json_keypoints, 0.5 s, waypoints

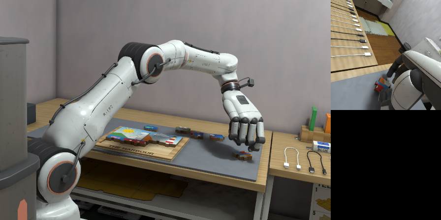R 603 -388 37, -1 -1 -100, -74 -67 1, 27, tips 24 33 155, 23 101 157, 9 62 105, -14 57 94, -31 56 85. Base. Camera -592 -445 434, 93 27 -24, 29 -95 8
{"arm": {"points": [603.4, -387.1, 156.6, 620.2, -372.4, 36.3, 585.0, -403.9, 36.8], "thumb": [23.8, 32.9, 155.2], "index": [23.3, 100.5, 156.7], "middle": [9.3, 62.3, 104.9], "ring": [-13.9, 57.1, 93.6], "little": [-30.5, 55.8, 84.7]}, "base": [0.0, 0.0, 0.000]}

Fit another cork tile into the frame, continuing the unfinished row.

{"arm": {"points": [604.8, -393.4, 145.2, 622.5, -379.7, 25.0, 585.4, -408.7, 25.5], "thumb": [23.8, 33.5, 155.2], "index": [22.9, 101.3, 156.8], "middle": [9.3, 62.2, 104.4], "ring": [-13.9, 56.9, 93.4], "little": [-30.3, 55.8, 84.7]}}
